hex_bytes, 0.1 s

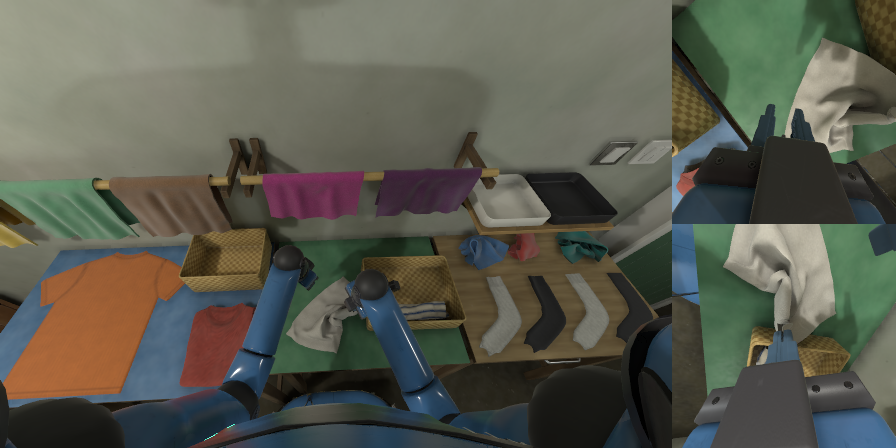R 62 767 294, -8 98 17, -47 -19 86, 2. L -96 784 382, 10 97 21, 79 5 -61, 26. Base. Head -3 52. Camera 1684, 0 78 62, 100 0 0

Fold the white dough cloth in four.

800800800800800800FF58498328357EE80484AB10800800800800800
